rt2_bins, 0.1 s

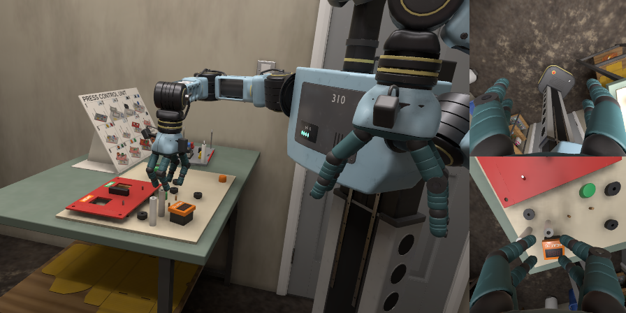R 383 -252 915, 0 0 -100, -85 -53 0, 34, tips 19 -25 131, 19 25 131, -19 25 131, -19 -25 131. L 301 301 1091, 0 0 -100, 48 -88 0, 112, tips 19 66 131, 19 -66 131, -19 -66 131, -19 66 131. Base. Camera 631 542 1237, -46 -84 -28, -88 46 9

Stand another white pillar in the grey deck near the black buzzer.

0 128 128 128 128 128 128 178 128 128 128 128 128 128 128 128 128 128 128 128 128 128 128 128 128 128 0 128 128 128 128 128 128 128 128 128 128 128 128 128 128 128
